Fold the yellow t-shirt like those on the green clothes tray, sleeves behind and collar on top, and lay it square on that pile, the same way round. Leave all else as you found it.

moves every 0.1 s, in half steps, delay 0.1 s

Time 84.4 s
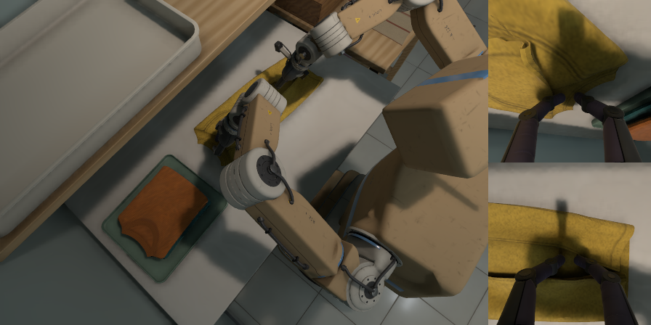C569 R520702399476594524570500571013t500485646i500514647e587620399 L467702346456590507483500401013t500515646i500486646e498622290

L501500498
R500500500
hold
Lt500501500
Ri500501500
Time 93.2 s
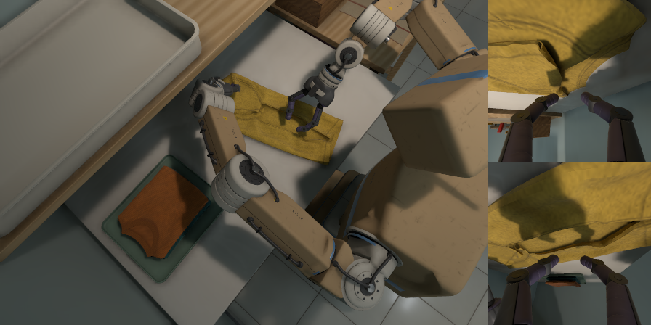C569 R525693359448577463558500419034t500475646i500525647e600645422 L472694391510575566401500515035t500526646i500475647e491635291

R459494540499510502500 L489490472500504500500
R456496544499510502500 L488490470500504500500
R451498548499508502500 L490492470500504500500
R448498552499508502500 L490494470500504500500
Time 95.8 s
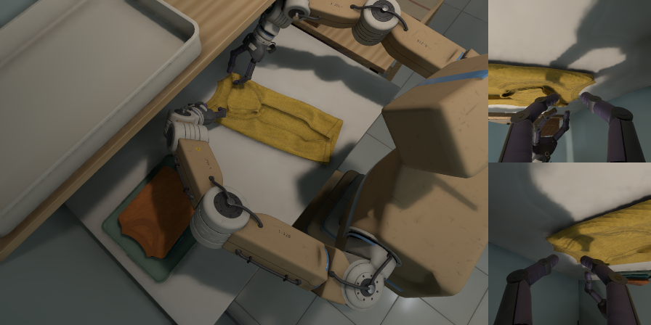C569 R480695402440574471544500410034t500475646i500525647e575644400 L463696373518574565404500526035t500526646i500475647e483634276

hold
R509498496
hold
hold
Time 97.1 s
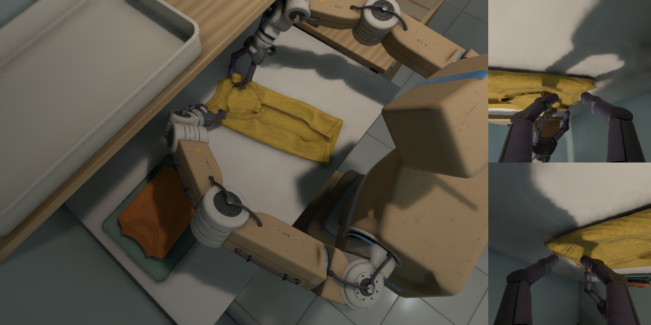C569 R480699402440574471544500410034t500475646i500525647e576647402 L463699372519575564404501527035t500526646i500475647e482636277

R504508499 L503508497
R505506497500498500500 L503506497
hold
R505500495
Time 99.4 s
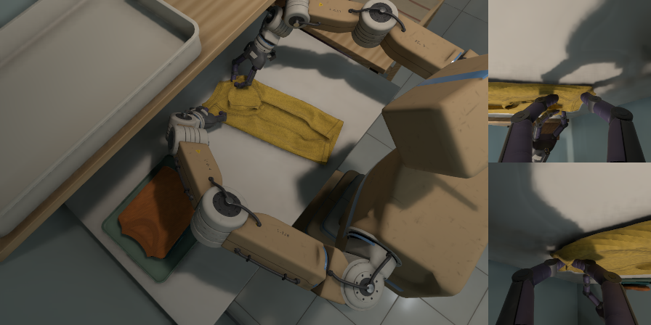C569 R481703401440574469545500411002t500488642i500507640e577649403 L463701372519575564404501527035t500526646i500475647e482637277

R507502496t500507499i500492498
R508502494i500492498
hold
R506504493
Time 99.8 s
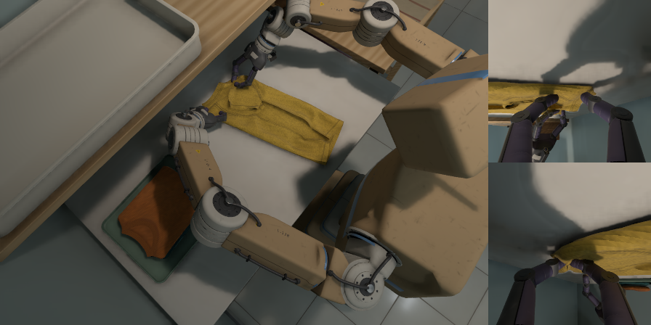C569 R481703401440574470545500411002t500488643i500507642e577650404 L463701372519574564404501527035t500526646i500475647e482637277

R506504493t500509497i500490497
R507504491t500510497i500489496
Rt500517492i500479489
R509504492t500519491i500477487
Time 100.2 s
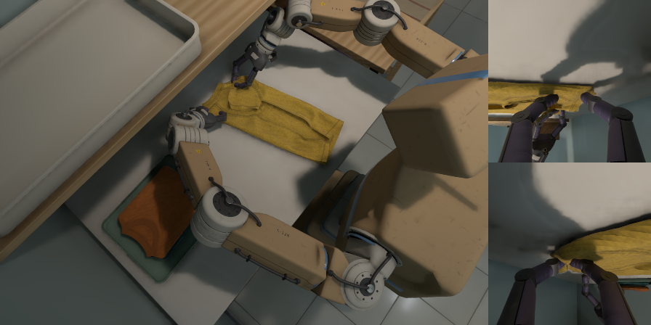C569 R481703400440574470545500411002t500488644i500506643e578650405 L463701372519575564404501527035t500526646i500475647e482637277

Rt500521489i500474484
R506504493t500523487i500471482
R506504493t500529482i500464474
R507504491i500463473
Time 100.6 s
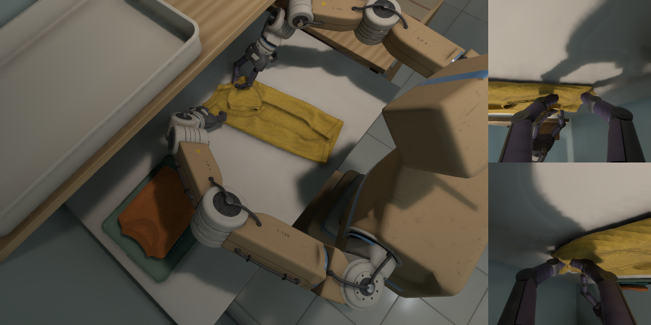C569 R482703399440574470545500411001t500489644i500506643e579650406 L463701372519575564404501527035t500526646i500475647e482637277

Rt500529482
R508504494
hold
hold
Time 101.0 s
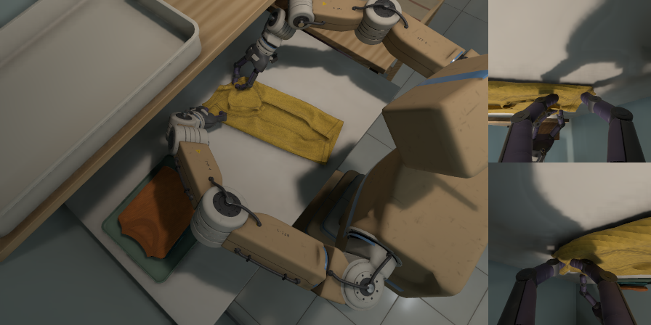C569 R482703399440574470545500411001t500489644i500506643e579650407 L463701372519575564404501527035t500526646i500475647e482637277

R505506495
R505504495
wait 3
L502498499
L501500498
L501504498
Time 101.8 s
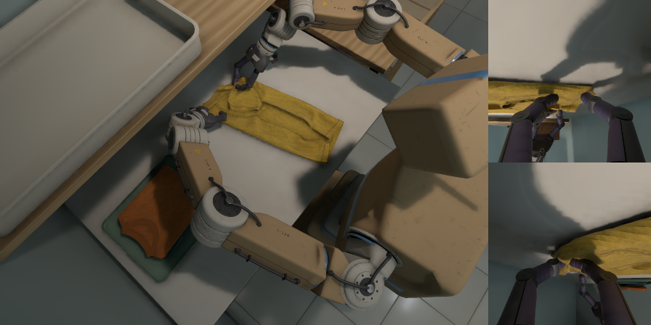C569 R482703398440574470545500411001t500489644i500506643e579650407 L463701372519574564404501527035t500526646i500475647e482637277

Ri500463472 L502504499
L502504499
L502504499
L502504499
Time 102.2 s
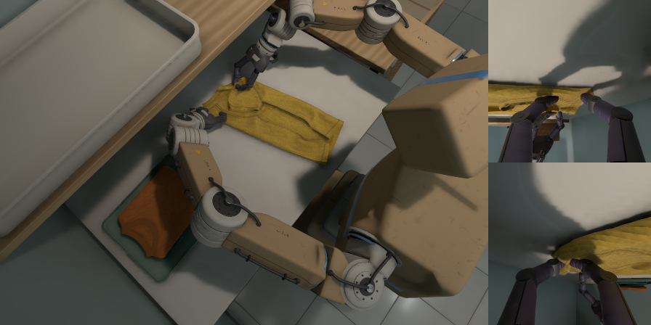C569 R482703398440574470545500411001t500489644i500506643e579650407 L463702372519574564404500527034t500525646i500475646e482638277

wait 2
L502504499
Lt500498500i500503500
L505504497t500491498i500513497
Lt500483494i500525491
L505502497t500475489i500536483
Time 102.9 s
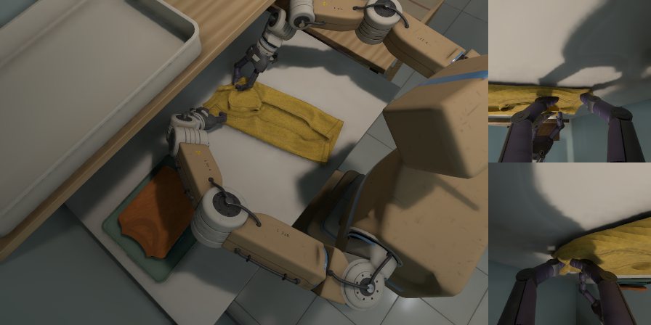C569 R482703398440574470545500411001t500489644i500506643e579650407 L464702372519574564404501527025t500521645i500480645e482638277

L507502498t500480491i500529486
Lt500488496i500516494
L505500495t500492498i500510497
L507502496t500494499i500507498
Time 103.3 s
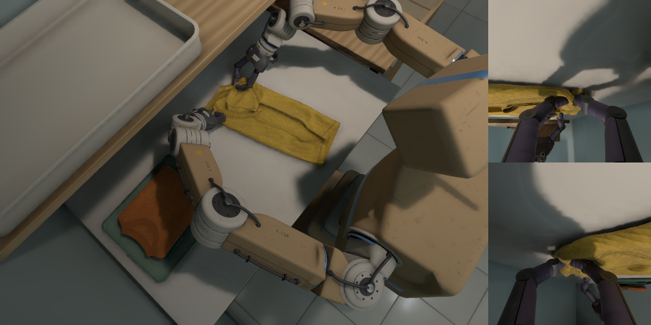C569 R482703398440574470545500411001t500489644i500506643e579650407 L464703372519574564404500527003t500512642i500492642e481637276

Lt500493498i500508497
L507504498t500494499i500506499
L509504498t500490496i500512495
L509504496t500488496i500515494
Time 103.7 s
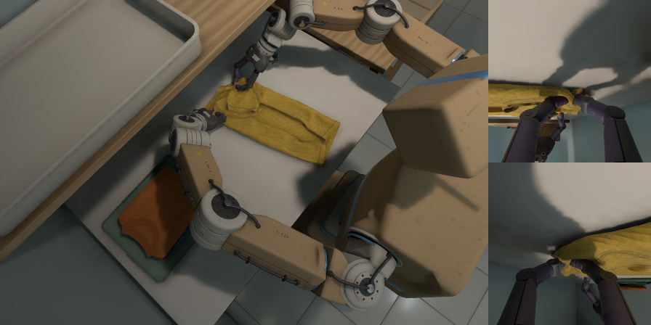C569 R482703398440574470545500411001t500489644i500506643e579650407 L465703372518574565404500527004t500512644i500492643e481637276

Lt500483492i500522488
L507504498t500482492i500522488
L509504498t500476487i500530481
L509504496i500531480
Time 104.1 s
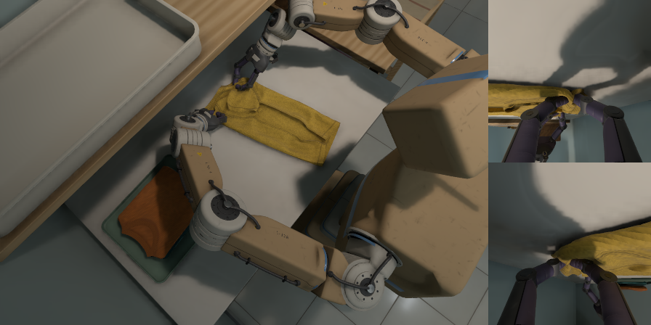C569 R482703398440574470545500411001t500489644i500506643e579650407 L465703372518574564404500527003t500511644i500492643e481637275

Lt500472483i500536474
L507504498t500471482i500538473
L509504496i500538472
hold
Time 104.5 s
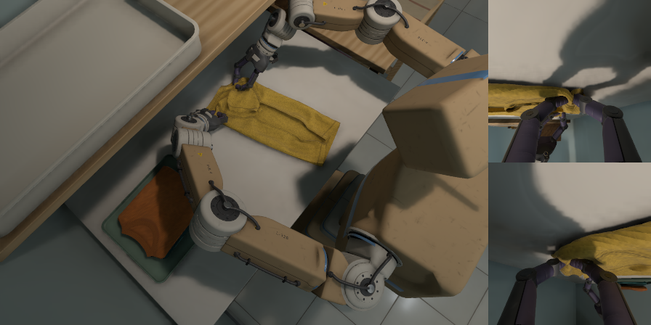C569 R482703398440574470545500411001t500489644i500506643e579650407 L466703372518574565404500527002t500510644i500492643e481637275

L507504498
hold
hold
L505504497
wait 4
R512494493503494505500 L510492494503506503500
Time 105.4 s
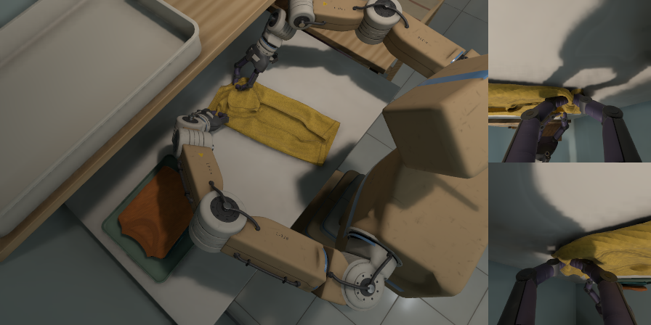C569 R482703398440574470545500411001t500489644i500506643e579650407 L467703371518574564404500527002t500510644i500492643e481636274

R519482491506488510500 L517482490508512509500e493502481
R522472490509484513500 L522472488511514512500
R522468488508484515500 L522468488511516512500
R524468488508482515500 L522466488513516512500
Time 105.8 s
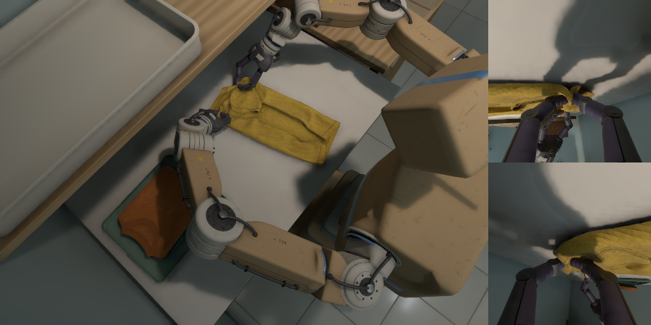C569 R485699397437571468553508415001t500489644i500506643e586650413 L470699370519571567407492535002t500510644i500492643e480635268

R524470490508482515500 L522468490514516510500
R522468490508482515500 L520468487514518510500
R524468490508480515500 L520468487513518512500
R524468490510480517500 L522468488513518514500
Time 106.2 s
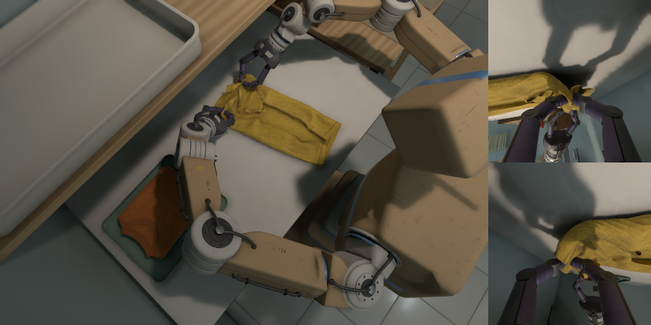C569 R489693394434566464562520424001t500489644i500506643e593649418 L474692367522566572413480545002t500510644i500492643e479632262

R524468488510480517500t500529482 L522470488513516514500
R524468488510480517500 L524468488515518515500
R524468488510480517500 L523468486515518513500
R524470488512480518500 L523470486515518515500
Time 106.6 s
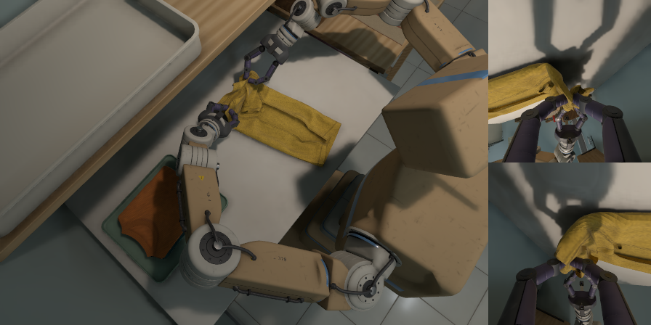C569 R494686392432561459569533435001t500489644i500506643e599649422 L478686365524561575422466553002t500510644i500492643e479630256

R524470488512480518500 L525470486516518515500
R524470488511478520500 L525470486516518515500
R524470488511478520500 L525470486516518517500
R526472489511480520500 L525472486516518517500
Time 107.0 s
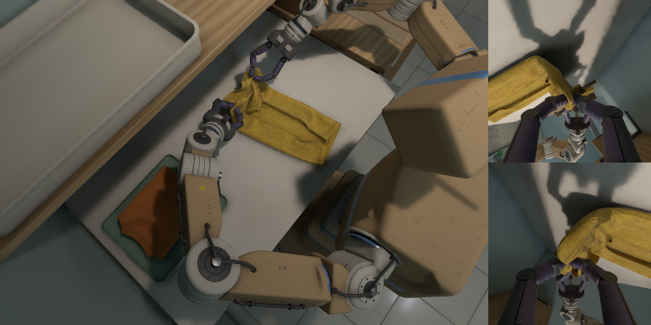C569 R499680390431555453572549450001t500489644i500506643e605649425 L483680362528555579434452557002t500510644i500492643e479629250

R526474489513480520500 L525474486516518517500e497506480
R527476487513478520500 L525476486516518517500e495510480
R525478486513480520500 L525478486516516517500e497508482
R524480488513480520500 L525478486516516517500
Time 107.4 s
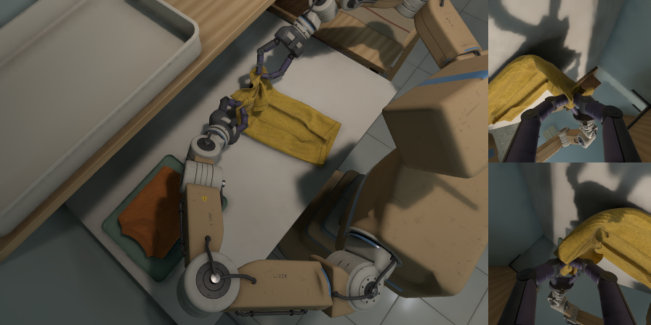C569 R504675387430549448570563466001t500489644i500506643e610649427 L488675359531549581448437558002t500510644i500492643e479630245

R526480489513478520500 L525480484515516519500
R527482487513478520500 L525482486515518519500
R525484486513480520500 L525484486515516519500
R527486487513480520500 L525486486515516519500
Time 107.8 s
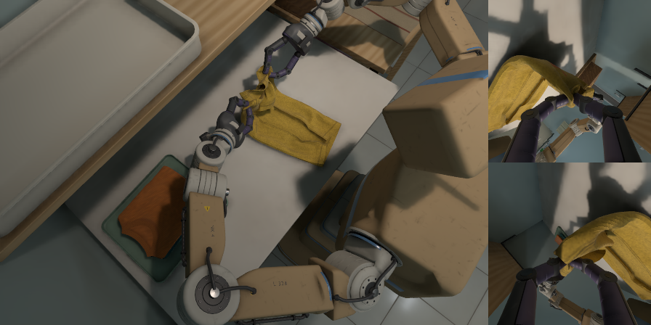C569 R509671384432544442563576483001t500489644i500507643e615649428 L493671357535544583465424555002t500510644i500492643e479630241

R527488487512480522500 L527488485515516519500
R526490489512480522500 L527492485515516519500
R524492488513480520500 L525494486515516521500
R525494486513482520500 L525494486515516521500
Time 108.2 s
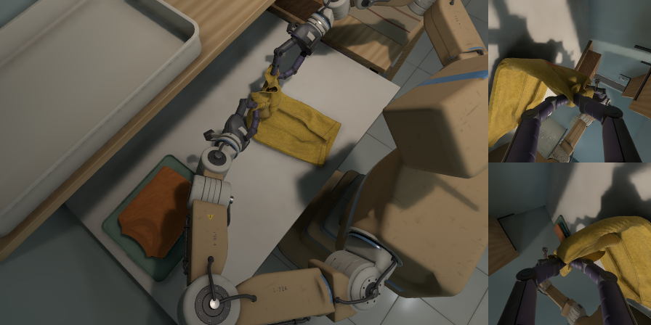C569 R514669382434539436551586500001t500489644i500507643e619650429 L499669354538540583483415549002t500510644i500492643e479631238

R525496486513482520500 L525496486515514519500
R527498487515480521500 L527498485515514519500
R524500488513480520500 L525500486513514520500e496514493
R525504486513480520500 L525504486513514520500
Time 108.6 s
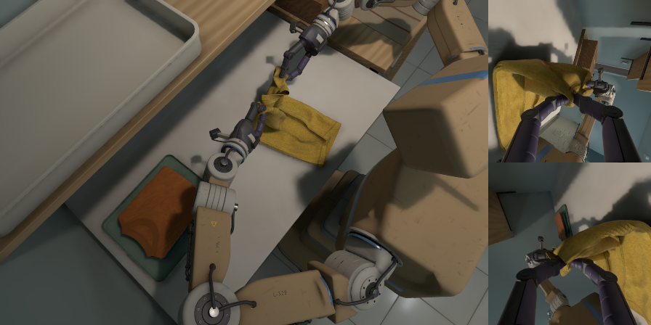C569 R519669379437537431537592515000t500489644i500507643e622651430 L504669351541536583501408540002t500510644i500492643e479633235

R524506488513482520500 L525506486513514520500
R524506488513482520500 L525506486513514520500
R524508488513482518500 L525508486513514520500
R525510486513482518500 L525510486513514520500
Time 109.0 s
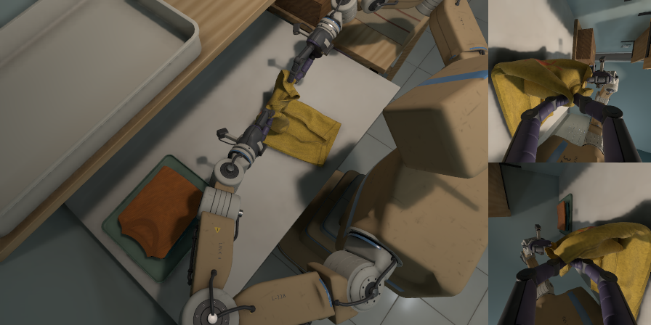C569 R524671376442535426520594528000t500489644i500507643e625652431 L509670348544535583518406530002t500510644i500492643e479635233

R525512486513482520500 L525512486511514520500
R522514488513482520500 L523514486511514520500
R522514488513482518500 L522514488511514520500
R522514488513482518500 L522514488511512520500
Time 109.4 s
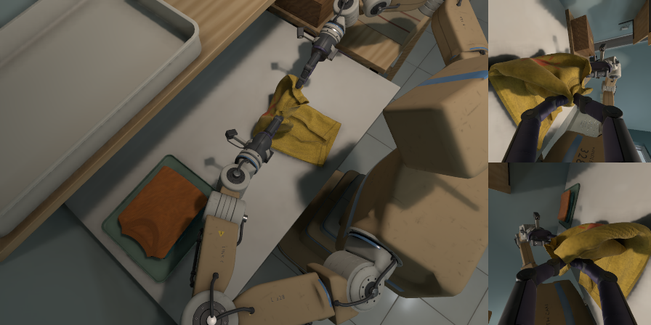C569 R529674374447534422502592539000t500489644i500507643e626653431 L514674345548534581535408519002t500510644i500492643e478636232

R522516490512484518500 L524516488511512520500e494518498
R522516488512484518500e504496499 L524518488512512518500
R522518488512482518500e501498502 L522518488512514518500
R522516488511482520500e502504501 L520516487512512518500e496510505
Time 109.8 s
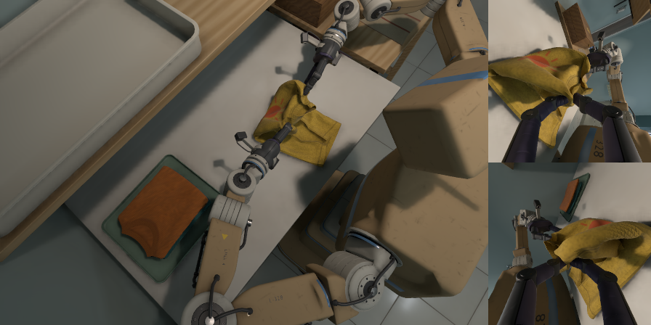C569 R534678371452534419484587547000t500489644i500507643e628653431 L519678343550534580549413507002t500510644i500492643e478640231

R520518489510484517500 L520518487510512517500e496502505
R520518489510486517500 L522518488512512518500
R522524490508484517500 L520524487510512515500
R519518491508484517500 L520518489510510515500
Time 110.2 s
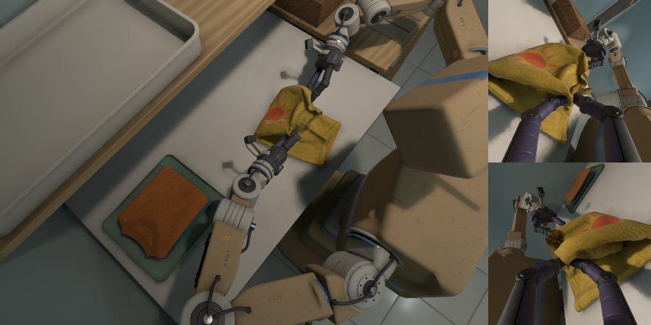C569 R538682369457534416467580550000t500489644i500507643e629655431 L523682340553534578560420495002t500510644i500492643e477642232

R519518491508486517500 L520518489510510515500
R517516490508486517500 L519518491510510515500
R517516490508486515500 L517516490511510513500e495522503
R510510493 L510510493506508508500e496520501
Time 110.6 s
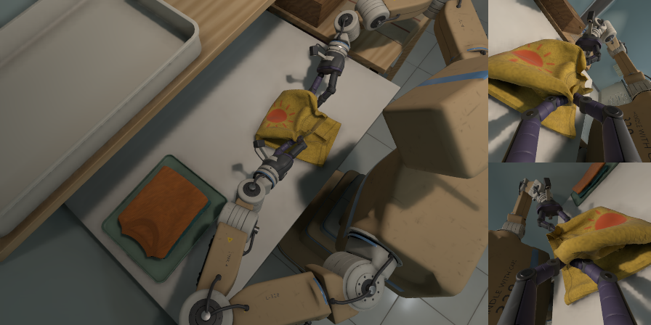C569 R542687367462534414452572550000t500489644i500507643e629656431 L527687339554535576567428485002t500510644i500492643e476645232

R505502497501498502500
R502498499 L502498499499500502500
hold
hold
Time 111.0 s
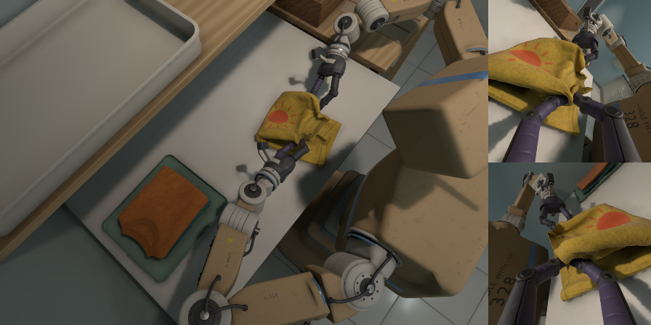C569 R543688367463534414450571550000t500489644i500507643e629656431 L528688338555535576569430482002t500510644i500492643e476646232

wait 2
R498496499
R496496499
R498496499
hold
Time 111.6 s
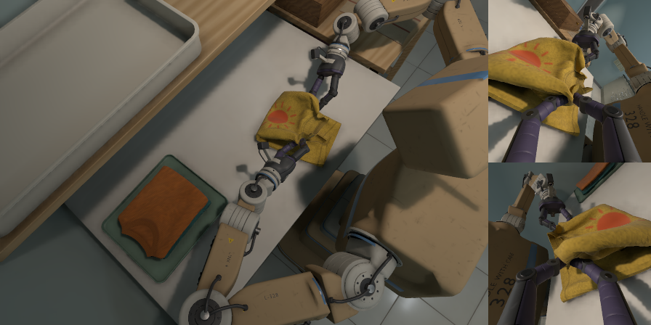C569 R542688367464535414450571549000t500489644i500507643e628656431 L528688338555535576569430482002t500510644i500492643e476646232

hold
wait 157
R505500497501498504500 L503498497501502502500
R507500496502496507500 L505500495505502504500
R509502496502496507500 L508502494507504506500
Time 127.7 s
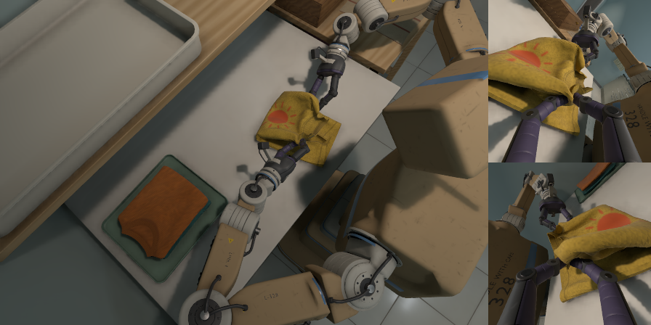C569 R543688367464534413447569549000t500489644i500507643e629656431 L528688338555534576570431481002t500510644i500492643e476646232

R512504495504496509500 L510504493506504508500
R512506493503494511500 L510506493506506508500
R512506493503492511500 L510506493508506509500
R512508495503492511500 L511506491509506511500
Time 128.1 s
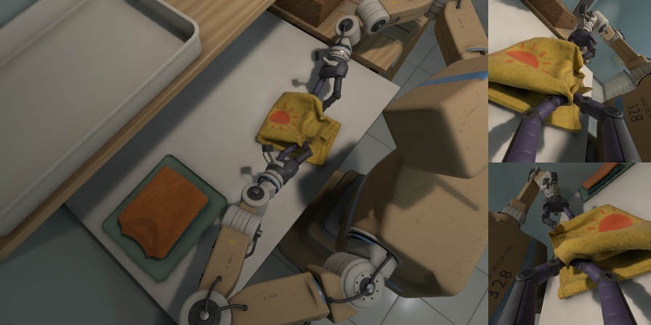C569 R545690366465533412440564548000t500489644i500506643e630657431 L530690336556534575572436474002t500510644i500492643e476647231

R512508495505494512500 L511506491509508511500
R512508495504494514500 L509508492509508511500
R511508497504492514500 L508508494509506511500
R509508496504492514500 L508508494509506511500
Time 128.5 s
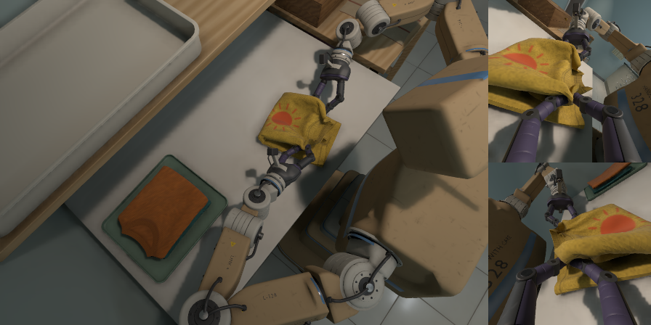C569 R547692365466533412432556547000t500489644i500506643e631658431 L532692335557533575576444466002t500510644i500492643e476649231

R507508498505492512500 L506508493509508511500
R507508498503494511500 L505508495508506509500
R505506497504494509500e494494498 L503506497506504508500
R505504497502496507500e492482500 L503504497506504508500
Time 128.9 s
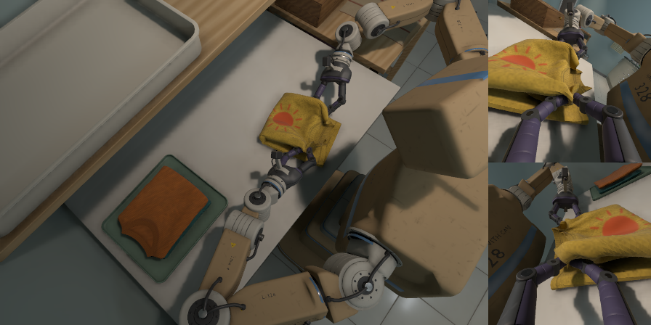C569 R548694364468532411425549545000t500489644i500506643e631657431 L533694334558532574578452460002t500510644i500492643e475651231

R502502499502496507500e493478496 L503504497505504505500
hold
hold
hold
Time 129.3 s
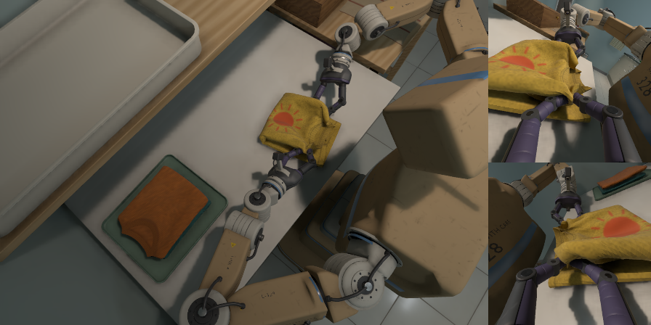C569 R548695364468532411423547544000t500489644i500506643e630655431 L533695334559532574578454458002t500510644i500492643e475651231

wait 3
R504498499500502500500t500528483i500464474 L503498497t500472483i500537474
R507498498499502498500t500525486i500467478 Lt500474485i500534477
R507498498499502498500t500520490i500474485 L505498495501498498500t500479489i500528483
R507498498499502498500t500518491i500477487 L505498495t500481490i500526485
